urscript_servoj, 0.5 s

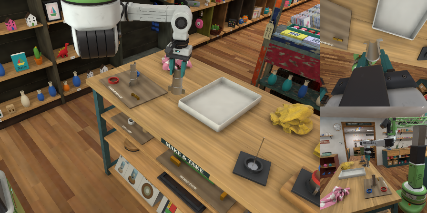R joints -71 83 91 114 -83 -92 -77, 707 87 223, 0 0 -100, 55 -83 0, 38. Torso joints 550. Base. Camera 86 -628 757, 48 63 -61, 82 -58 4
servoj([-1.2312, 1.4412, 1.5967, 1.9950, -1.4408, -1.5986, -1.3482])
rq_move(151)
set_torso([0.550])
set_base([0.000, 0.000, 0.0000])

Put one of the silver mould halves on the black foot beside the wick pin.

servoj([-1.0446, 1.4477, 1.6024, 1.9995, -1.4440, -1.5947, -1.1673])
rq_move(172)
set_torso([0.552])
set_base([0.000, 0.000, -0.0001])
